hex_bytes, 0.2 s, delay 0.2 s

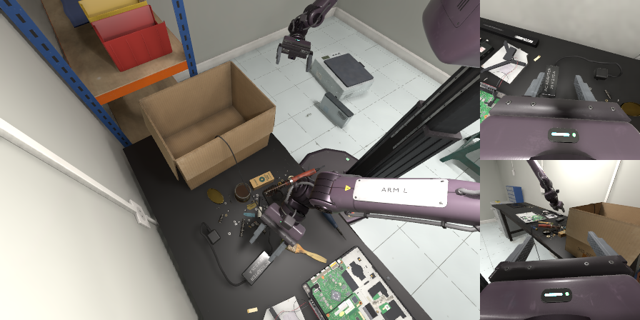R 209 553 724, -20 7 -98, -97 -14 18, 110. L 68 654 71, -53 63 -57, -73 1 68, 59. Camera 1530, 0 88 48, 100 0 0

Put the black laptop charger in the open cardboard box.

80080080080080080000074D78D9017E776E8135E1
